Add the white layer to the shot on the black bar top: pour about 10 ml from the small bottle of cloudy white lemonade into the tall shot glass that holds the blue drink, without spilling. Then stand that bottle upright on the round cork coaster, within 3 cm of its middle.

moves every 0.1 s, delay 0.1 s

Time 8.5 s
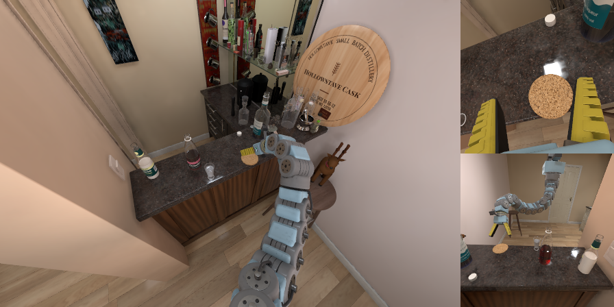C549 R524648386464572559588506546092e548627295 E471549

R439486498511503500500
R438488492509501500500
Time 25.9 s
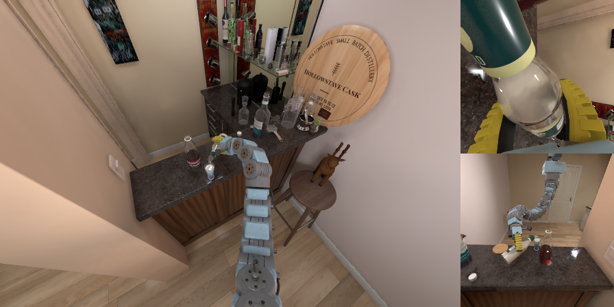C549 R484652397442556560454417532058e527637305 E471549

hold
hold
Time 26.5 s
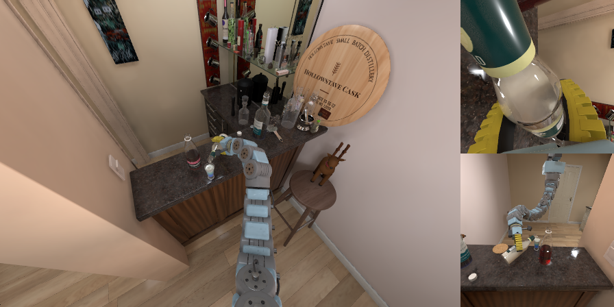C549 R484653397442556560454417532058e527637305 E471549

hold
hold
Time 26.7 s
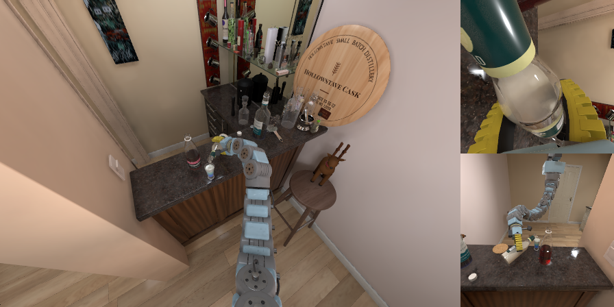C549 R484653397442556560454417532058e527637305 E471549

hold
hold
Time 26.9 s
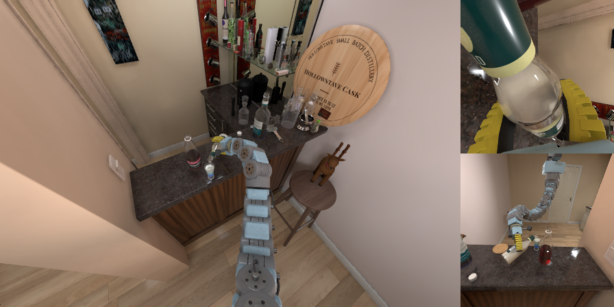C549 R484653397442556560454417532058e527637305 E471549

hold
hold
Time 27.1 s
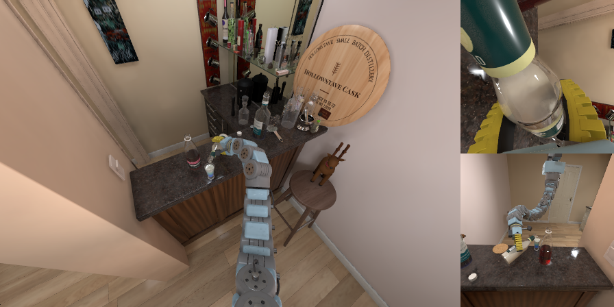C549 R484653397442556560454417532058e527637305 E471549

hold
hold
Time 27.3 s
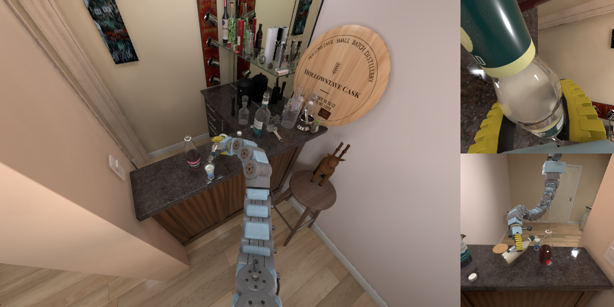C549 R484653397442556560454417532058e527637305 E471549

hold
hold
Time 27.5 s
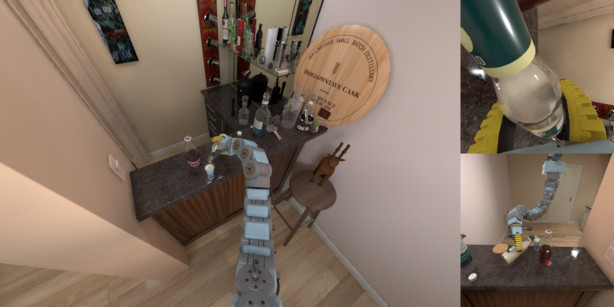C549 R484653397442556560454417532058e527637305 E471549

R500498501499500500500
R500498501497500501500
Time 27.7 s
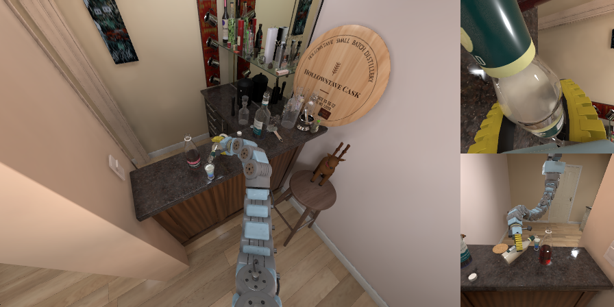C549 R484653397442556559454417533058e527637305 E471549

R500498500495500501500
R501499500492500502500
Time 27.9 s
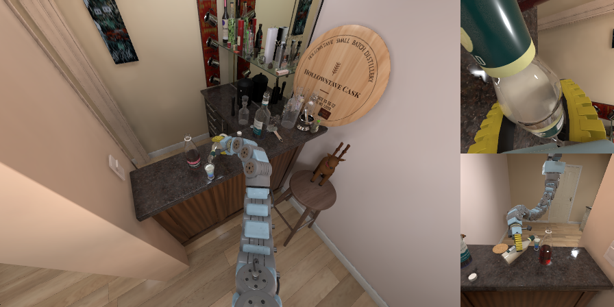C549 R484653397441557558455418535058e527635306 E471549

R501499501490500503500
R501498502487500504500
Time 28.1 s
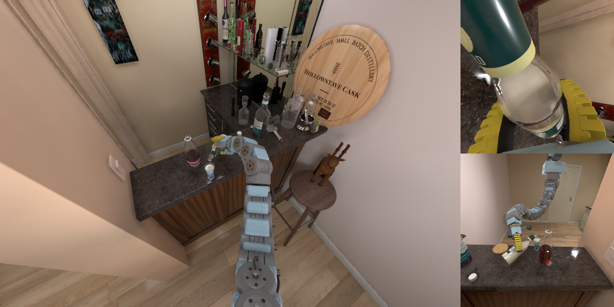C549 R484653397440560554457420541058e527632309 E471549

R502496501485501504500
R509494500485504506500
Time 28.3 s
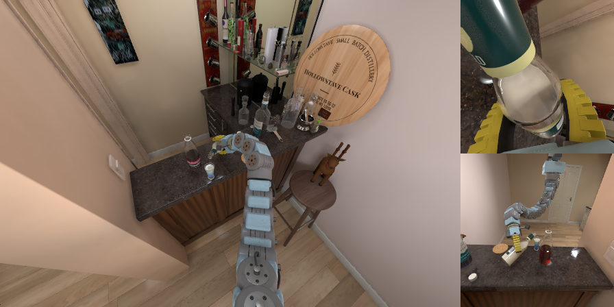C549 R485653397438563547460423549058e528627313 E471549

R517489499488508508500
R523491498489510509500
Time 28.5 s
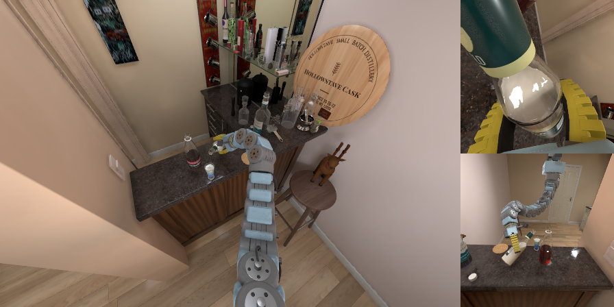C549 R487651397437564543466427559058e531624314 E471549

R524492498489510509500
R524492498489511509500
